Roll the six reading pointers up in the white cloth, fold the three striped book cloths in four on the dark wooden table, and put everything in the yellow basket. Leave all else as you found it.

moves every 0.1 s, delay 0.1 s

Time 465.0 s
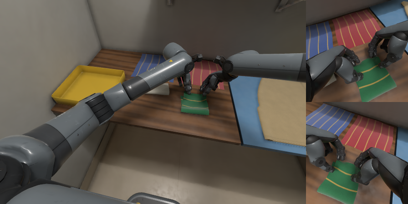C550 R562623370455584469516542589034t517522624i526573625m506572625r487540567e603532285 L542624375530584455483458411035t517479623i526427624m506427624r487460566e455586315 E511550

R500500500
hold
R500499500500500499500t500498500i500501500m500502500 L500499500t500503500i500497500m500497500
R504491500501499497500t500497500i500503500m500503500 L500493498503501501500
R508482501503499495500t500498500i500501500m500501500 L501485495506501502500
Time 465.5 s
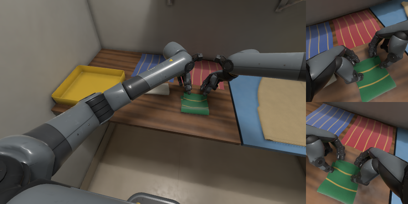C550 R562621370457585469517541590037t517520624i526574625m506574625r487540567e603531284 L542622374529585456483459410039t517481623i526425624m506425624r487460566e454585315 E511550

R511482502504499494500t500495500i500505500m500504500 L502484493507501502500t500504500i500497500m500497500
R512486503505498494500t500498500i500502500m500502500 L502487492507501503500
R513493505505498493500t500494500i501506500m500506500 L503494492507502504500t500504500i500496500m500496500
R514497507504498493500t500499500i500501500m500501500 L505498493507502504500
R515498508504498493500t500494500i501506500m500506500 L505500492507502504500
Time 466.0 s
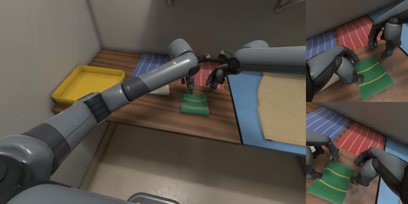C550 R569616372468591475518532593047t516515624i526579625m506579625r487540567e604526282 L543617371523591466482470406047t517485623i526421624m506421624r487460566e453585315 E511550

R517497509505498493500t500499500i500501500m500501500 L506501491508501505500
R517498510505499493500t500493500i501506500m500507500 L506502490508501505500
R516498511505499493500t500498500i500501500m500501500e496497502 L507502490508502505500
R516499511505498493500t500493500i501506500m500506500e495497503 L506503490507502505500e503498501
R515500512505498493500t500498500i500501500m500501500 L506502490507501505500e503497501
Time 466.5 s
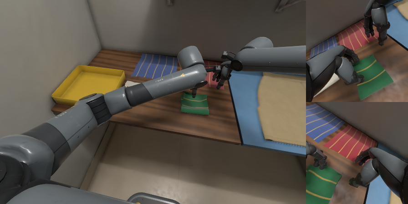C550 R578614378480596482519522596057t516510624i527583625m506584625r487540567e603525282 L546618367514597480482482403049t517486623i527420624m506420624r487460566e454586315 E511550

R514502512504499493500t500493500i501507500m500507500 L505504491508500505500
R513505512504500494500t500498500i500502500m500502500 L505505491508501504500
R513509513504500494500t501493500i501507500m500507500 L504507491507500504500
R512512513504499494500t501494500i501506500m500507500 L503509492507500504500
R511513512503499494500m500506500 L503510492507500503500
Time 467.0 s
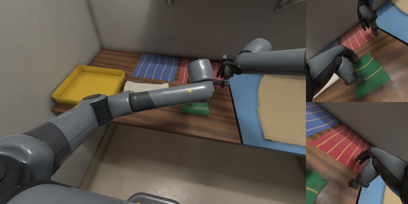C550 R586618386492599489519512597071t517503624i528591625m506591625r487540567e600527285 L549621363505600493482494402049t517486623i527420624m506420624r487460566e455586315 E511550

R509512511503500495500t500497500 L503508493506501503500
R506509508502500497500 L502506495504500502500
R504506505501500498500 L501505497502500501500
R503503503501500499500 L500503498501500501500
hold
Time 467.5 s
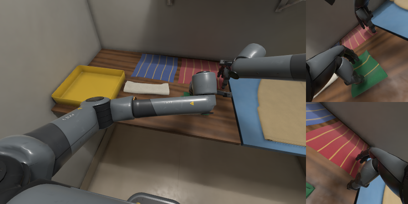C550 R590623390499600492519508598079t517498624i528594625m506595625r487540567e598532289 L549625360501600502481502402049t517486623i527420624m506420624r487460566e456588313 E511550

hold
hold
L500505500
L500511500
L500514499499500500500
L500512500
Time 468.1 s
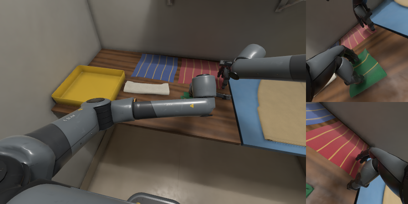C550 R590623390499600493519507598079t517498624i528594625m506595625r487540567e598532289 L549628360500600502481502402049t517486623i527420624m506420624r487460566e456589313 E511550

L500507500
hold
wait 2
L500501500
L500502500
L500503500
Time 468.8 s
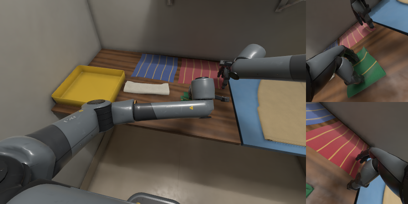C550 R590623390499600493519507598079t517498624i528594625m506595625r487540567e598532289 L549631360500600501481501402049t517486623i527420624m506420624r487460566e456590312 E511550

L500503500
L500503500
L500503500
L500503500
L500503499
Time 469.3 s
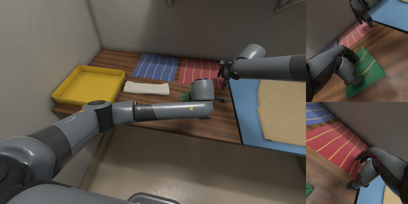C550 R590623390499600493519507598079t517498624i528594625m506595625r487540567e598532289 L550632360500600501481501402049t517486623i527420624m506420624r487460566e457590312 E511550

L500503499
hold
L500502500t500501501
hold
Lt501501501
L500503499
hold
Lm500500501
Lt501502500
L500503498
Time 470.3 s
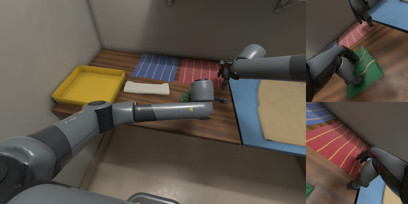C550 R590623390499600493519507598079t517498624i528594625m506595625r487540567e598532289 L550633360500600501481501402049t517486624i527420624m506420624r487460566e457590312 E511550

L499503495
L498503492m500501500
L496503490
L495503487
L493503485
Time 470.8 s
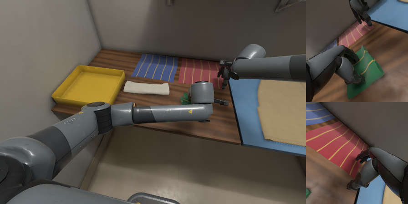C550 R590623390499600493519507598079t517498624i528594625m506595625r487540567e598532289 L549633357501600502481502402050t518486624i527420624m506420625r487460566e455591311 E511550

L491503484
L490503483t499502499
L489503482
L487503483
L486503484t499502500
